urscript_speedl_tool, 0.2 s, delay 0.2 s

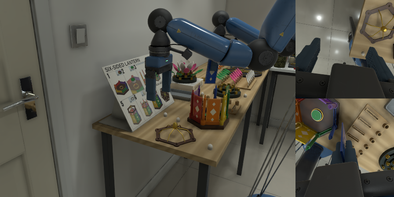R 311 259 1146, -7 100 -1, -25 -1 97, 6. L 38 254 762, 0 100 0, 51 0 86, 94. Base. Camera 489, 0 34 94, 100 0 0

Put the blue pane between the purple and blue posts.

speedl(in_tool([0.037, -0.066, -0.010, -0.01, -0.01, 0.43]), a=5) # right
rq_move(245) # right
speedl(in_tool([0.000, 0.000, 0.000, 0.00, 0.00, 0.00]), a=5) # left
rq_move(0) # left
set_base([0.000, 0.000, 0.00])
